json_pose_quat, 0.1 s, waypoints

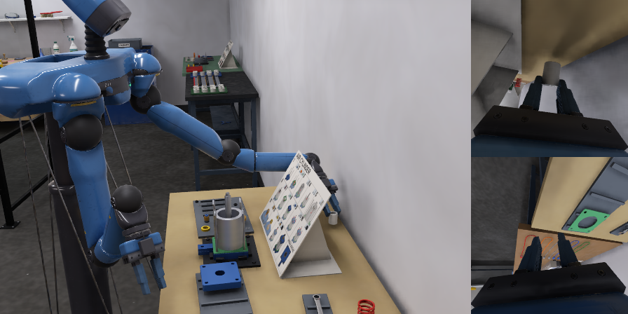R 383 -467 154, 39 -34 -86, 64 76 -1, 32. L 759 245 62, 45 -69 -57, 84 55 0, 30. Base. Camera 870 -1439 843, -25 91 -32, 97 26 -3
{"right": {"position": [0.383, -0.467, 0.154], "rotation": [0.251, 0.330, 0.905, -0.095], "gripper": 0.032}, "left": {"position": [0.759, 0.245, 0.062], "rotation": [0.407, 0.421, 0.780, -0.220], "gripper": 0.030}, "base": [0.000, 0.000, 0.000]}

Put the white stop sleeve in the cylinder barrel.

{"right": {"position": [0.382, -0.468, 0.179]}, "left": {"position": [0.758, 0.244, 0.087], "rotation": [0.409, 0.422, 0.779, -0.219], "gripper": 0.026}}
